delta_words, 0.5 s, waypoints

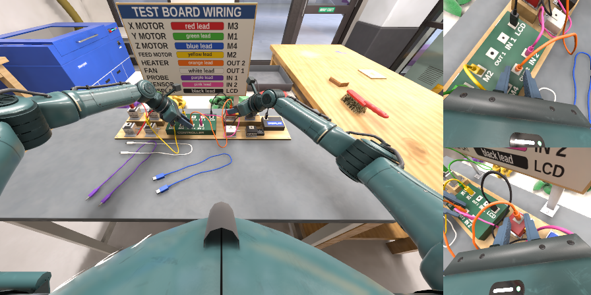R 50 384 589, -59 58 56, 69 1 72, 28. L -143 411 527, 56 80 22, 36 0 -93, 28. Base. Head 0 47. Camera 467, 0 73 68, 100 0 0

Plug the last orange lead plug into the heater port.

R right 25 up 80 near 45 tipnear 8 cw 15 tipright 6 open 1 L left 26 up 94 near 19 tipnear 1 tipleft 2 B500500500 E501500
